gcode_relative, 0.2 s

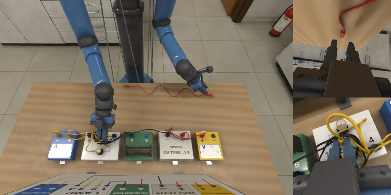R 586 -91 878, 69 -11 -71, -16 -99 0, 11. L 302 433 857, 7 68 -73, -99 11 0, 23. Base. Camera 755 111 1577, -48 0 -88, -1 100 0

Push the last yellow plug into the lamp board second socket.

T1 G91 G1 X-3.9 Y1.3 Z0.5 A0.0 B0.0 C0.0 S0.3
